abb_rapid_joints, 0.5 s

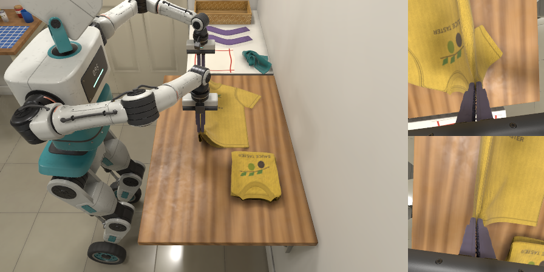R joints 102 0 -112 71 -71 74 -27, 488 38 102, 0 0 -100, 100 6 0, 3. L joints 101 69 -108 93 94 -83 -62, 460 420 101, 0 0 -100, -100 -7 0, 3. Torso joints 352. Base. Camera 563 -787 956, -5 68 -74, 100 7 0
T_ROB_R: MoveAbsJ [102.4,-0.4,-111.7,71.3,-70.7,73.9,-27.1], vmax, fine, tool0;
T_ROB_R: g_MoveTo 3.2;
T_ROB_L: MoveAbsJ [101.3,68.7,-107.5,93.5,93.6,-82.5,-62.2], vmax, fine, tool0;
T_ROB_L: g_MoveTo 3.4;
Set_torso [352.2];
Set_base [0.0,0.0,0.0];

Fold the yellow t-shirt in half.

T_ROB_R: MoveAbsJ [102.5,-0.4,-112.2,71.3,-70.5,73.5,-27.2], vmax, fine, tool0;
T_ROB_R: g_MoveTo 0.0;
T_ROB_L: MoveAbsJ [101.5,68.6,-108.2,93.5,93.7,-82.0,-62.2], vmax, fine, tool0;
T_ROB_L: g_MoveTo 0.0;
Set_torso [355.8];
